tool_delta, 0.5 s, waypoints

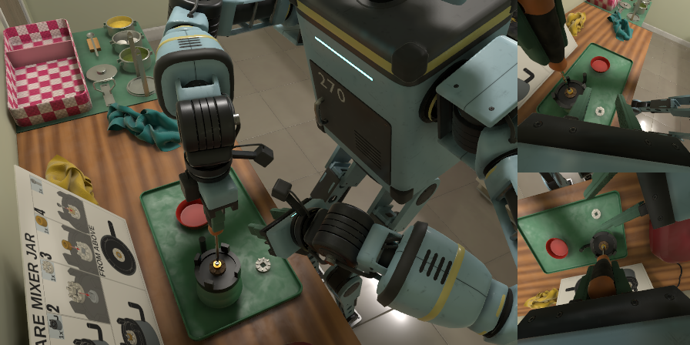R -66 561 415, -1 100 0, 43 0 -90, 29. L 26 610 441, -50 65 57, 76 1 65, 44. Base. Camera 821, 2 73 68, 100 -2 0

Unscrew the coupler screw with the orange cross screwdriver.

R499501500500500633471 L500500500
